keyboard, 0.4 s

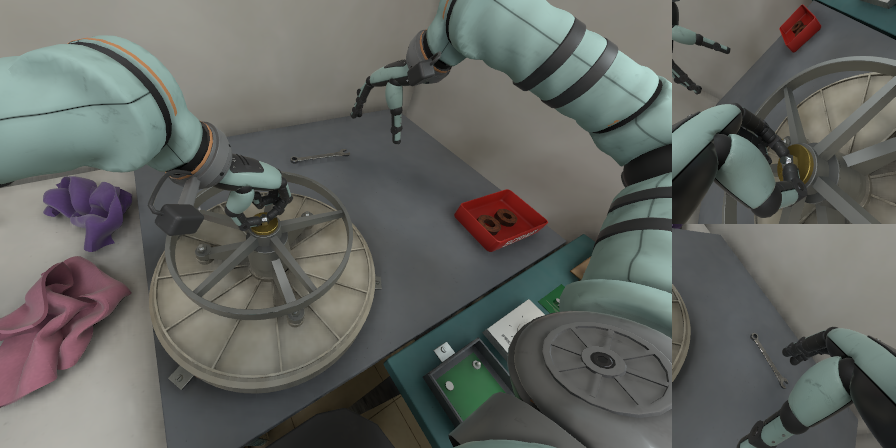R 95 224 428, 0 100 0, -63 1 78, 81, tips 13 -11 103, 20 89 104, 6 89 105. L -69 280 237, -1 100 0, -76 -1 -65, 3, tips 15 -27 90, 15 -49 92, 6 -36 56. Base. Head -30 38. Camera 431, 8 76 65, 99 -11 0

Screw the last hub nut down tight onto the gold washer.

L> d1 e33 l1 z2 thumb 0 9 4 index -2 -11 5
